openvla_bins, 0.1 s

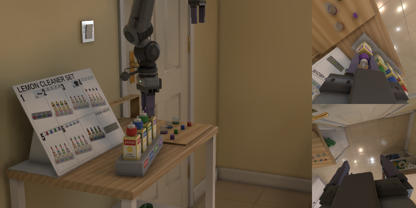R 205 -405 2334, 1 98 21, 43 -20 88, 94. L -27 26 1649, 2 98 21, 37 19 -91, 30. Base. Camera 505, -1 -98 -21

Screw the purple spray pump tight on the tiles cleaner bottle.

128 128 128 128 128 128 255 128 128 128 128 167 136 35 128 128 128
